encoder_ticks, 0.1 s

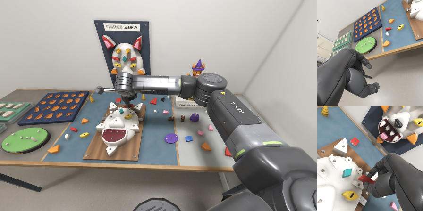R joints 91 19 -90 86 52 -81 78, 581 -40 126, 0 0 -100, 99 -14 0, 1, tips 15 36 124, 16 60 125, 6 45 63, -10 43 56, -22 42 51. L joints 86 118 -65 137 93 -67 23, 274 419 224, 0 0 -100, -100 0 0, 24, tips 15 -20 124, 15 -74 125, 6 -44 74, -10 -40 66, -21 -39 59. Torso joints 293. Base. Camera 90 -27 550, 69 -27 -68, -35 -94 2
3078,2267,1027,3027,2643,1132,2939,1,15,36,124,16,60,125,6,45,63,-10,43,56,-22,42,51,3024,3388,1313,3603,3105,1291,2306,24,15,-20,124,15,-74,125,6,-44,74,-10,-40,66,-21,-39,59,293,0,0,2048

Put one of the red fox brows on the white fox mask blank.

3078,2272,1027,3035,2643,1131,2941,0,16,45,121,17,51,123,6,45,63,-10,43,56,-21,41,51,3024,3388,1313,3603,3105,1290,2306,24,15,-19,124,16,-74,125,6,-44,75,-10,-40,65,-21,-39,59,293,0,0,2048
